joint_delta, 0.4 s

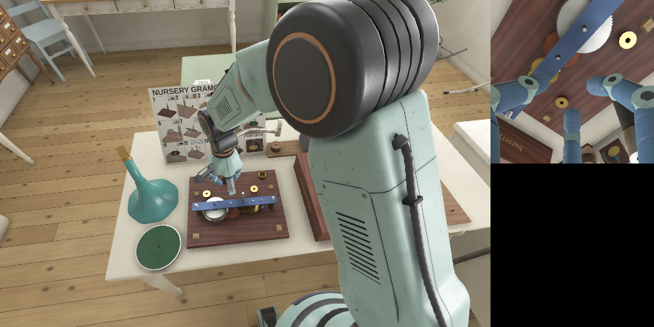R joints -25 29 107 -2 42 17, 412 202 151, -6 -1 -100, 98 17 -6, 39, tips 0 -33 146, 21 12 146, -21 12 145. Torso joints 304. Base. Head -8 54. Camera 42 199 759, 58 -8 -81, -14 -99 0

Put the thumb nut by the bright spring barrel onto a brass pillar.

R449558367482563185465t500518495i483491492m517491492 B500500500 E499500
